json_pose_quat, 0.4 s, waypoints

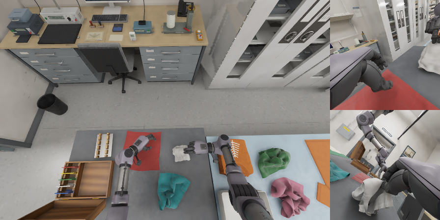R 311 -143 905, 1 76 -65, 0 65 76, 0, tips 15 42 123, 21 55 125, 5 53 125, -12 43 56, -28 40 51. L 374 82 890, 8 -47 -88, -86 42 -30, 43, tips 15 -18 124, 23 -76 125, 5 -76 125, -11 -40 66, -27 -37 59. Base. Camera 220 -2 1777, 41 -1 -91, -3 -100 0
{"right": {"position": [0.311, -0.143, 0.905], "rotation": [0.004, 0.003, 0.908, 0.419], "gripper": 0.000, "thumb": [0.015, 0.042, 0.123], "index": [0.021, 0.055, 0.125], "middle": [0.005, 0.053, 0.125], "ring": [-0.012, 0.043, 0.056], "little": [-0.028, 0.040, 0.051]}, "left": {"position": [0.374, 0.082, 0.890], "rotation": [0.085, 0.489, -0.837, 0.230], "gripper": 0.043, "thumb": [0.015, -0.018, 0.124], "index": [0.023, -0.076, 0.125], "middle": [0.005, -0.076, 0.125], "ring": [-0.011, -0.040, 0.066], "little": [-0.027, -0.037, 0.059]}, "base": [0.000, 0.000, 0.000]}

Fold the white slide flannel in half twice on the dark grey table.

{"right": {"position": [0.311, -0.168, 0.880], "rotation": [0.002, 0.004, 0.933, 0.359], "thumb": [0.018, 0.063, 0.113], "index": [0.020, 0.044, 0.121], "middle": [0.005, 0.043, 0.119], "ring": [-0.012, 0.042, 0.057], "little": [-0.027, 0.040, 0.051]}, "left": {"rotation": [0.086, 0.489, -0.837, 0.230], "index": [0.024, -0.076, 0.125], "ring": [-0.012, -0.040, 0.065]}}
